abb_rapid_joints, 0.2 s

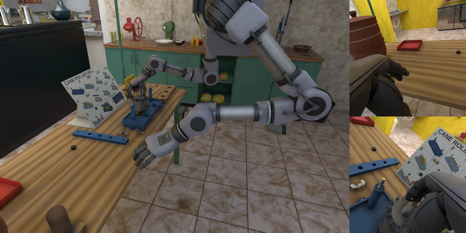R joints -13 7 121 16 -71 -3, 404 -260 151, -1 10 -99, 99 16 1, 48, tips 14 15 124, 23 78 126, 5 78 125, -12 43 56, -28 40 51. L joints -51 14 135 0 -34 46, 258 280 175, 25 -35 -90, -91 -39 -10, 96, tips 15 12 123, 26 -105 124, 5 -106 125, -16 -106 122, -40 -102 103. Torso joints 562. Base. Camera 175 870 645, 1 -88 -48, -100 -2 1
T_ROB_R: MoveAbsJ [-12.6,7.5,120.7,16.0,-70.9,-3.3], vmax, fine, tool0;
T_ROB_R: g_MoveTo 47.9;
T_ROB_R: Set_thumb [14.1,15.4,124.5];
T_ROB_R: Set_index [23.3,78.4,125.5];
T_ROB_R: Set_middle [5.0,78.1,125.4];
T_ROB_R: Set_ring [-11.8,43.0,56.0];
T_ROB_R: Set_little [-27.8,40.4,50.9];
T_ROB_L: MoveAbsJ [-51.3,14.2,134.8,0.2,-34.3,45.6], vmax, fine, tool0;
T_ROB_L: g_MoveTo 96.0;
T_ROB_L: Set_thumb [15.0,12.0,123.1];
T_ROB_L: Set_index [25.9,-105.5,124.4];
T_ROB_L: Set_middle [5.0,-106.2,125.3];
T_ROB_L: Set_ring [-16.1,-106.3,121.7];
T_ROB_L: Set_little [-39.7,-102.0,103.2];
Set_torso [562.2];
Set_base [0.0,0.0,0.0];

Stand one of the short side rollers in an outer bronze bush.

T_ROB_R: MoveAbsJ [-12.5,7.6,120.3,16.1,-70.4,-3.4], vmax, fine, tool0;
T_ROB_R: g_MoveTo 33.2;
T_ROB_R: Set_thumb [18.3,49.8,115.3];
T_ROB_R: Set_index [21.8,63.0,122.3];
T_ROB_R: Set_middle [5.0,59.9,119.7];
T_ROB_R: Set_ring [-11.7,43.1,56.0];
T_ROB_R: Set_little [-27.6,40.5,50.9];
T_ROB_L: MoveAbsJ [-51.1,14.0,134.8,0.3,-34.4,45.3], vmax, fine, tool0;
Set_base [0.1,-0.1,0.0];
